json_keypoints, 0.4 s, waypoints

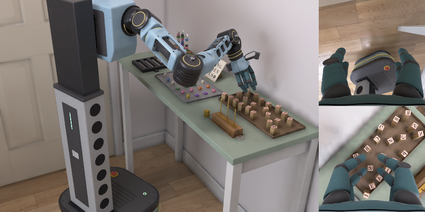R 365 -537 915, 20 -43 -88, -91 -42 0, 24, tips 19 -20 131, 19 20 131, -19 20 131, -19 -20 131. L 145 377 465, 0 0 -100, 87 -49 0, 112, tips 19 66 131, 19 -66 131, -19 -66 131, -19 66 131. Base. Camera -977 -1303 1626, 64 61 -47, 69 -73 -1
{"right": {"points": [341.2, -485.8, 1020.9, 385.0, -528.0, 915.2, 345.5, -546.4, 915.1], "thumb": [18.6, -19.9, 131.3], "index": [18.6, 20.0, 131.3], "middle": [-18.6, 20.0, 131.3], "ring": [-18.6, -19.9, 131.3]}, "left": {"points": [144.6, 376.9, 584.7, 202.0, 344.9, 464.6, 87.2, 409.5, 464.8], "thumb": [18.5, 66.1, 131.0], "index": [18.6, -66.1, 131.0], "middle": [-18.6, -66.1, 131.0], "ring": [-18.6, 66.1, 131.0]}, "base": [0.0, 0.0, 0.000]}

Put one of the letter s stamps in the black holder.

{"right": {"points": [346.8, -480.5, 994.5, 390.1, -522.6, 888.6, 350.8, -540.9, 888.6], "thumb": [18.6, -20.0, 131.3], "ring": [-18.6, -20.0, 131.3]}, "left": {"points": [144.6, 376.7, 584.8, 202.0, 344.8, 464.7, 87.3, 409.4, 464.9]}, "base": [0.0, -0.1, 0.000]}
